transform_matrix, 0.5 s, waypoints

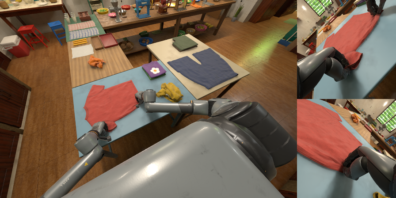R 512 -163 16, 1 0 -100, 99 14 1, 0, tips 18 43 120, 25 58 123, 6 60 123, -14 59 121. L 410 137 16, 0 -1 -100, -97 23 0, 0, tips 17 -42 121, 24 -57 123, 6 -59 123, -14 -58 121. Base. Camera 112 -32 687, 49 -25 -83, -46 -89 0
right matrix: -0.139 0.990 0.007 0.512 0.990 0.139 -0.003 -0.163 -0.004 0.007 -1.000 0.016; gripper: 0.000; thumb: 0.018 0.043 0.120; index: 0.025 0.058 0.123; middle: 0.006 0.060 0.123; ring: -0.014 0.059 0.121
left matrix: -0.228 -0.974 0.002 0.410 -0.974 0.228 -0.006 0.137 0.005 -0.004 -1.000 0.016; gripper: 0.000; thumb: 0.017 -0.042 0.121; index: 0.024 -0.057 0.123; middle: 0.006 -0.059 0.123; ring: -0.014 -0.058 0.121
base: 0.000 0.000 0.000

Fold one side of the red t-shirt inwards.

right matrix: -0.138 0.990 0.007 0.517 0.990 0.138 -0.003 -0.163 -0.004 0.006 -1.000 0.016; thumb: 0.021 0.064 0.110; index: 0.024 0.043 0.117; middle: 0.006 0.051 0.120; ring: -0.013 0.055 0.121
left matrix: -0.228 -0.974 0.001 0.415 -0.974 0.228 -0.005 0.137 0.005 -0.002 -1.000 0.014; thumb: 0.020 -0.064 0.110; index: 0.023 -0.043 0.118; middle: 0.006 -0.051 0.120; ring: -0.014 -0.056 0.121
base: 0.000 0.000 -0.001
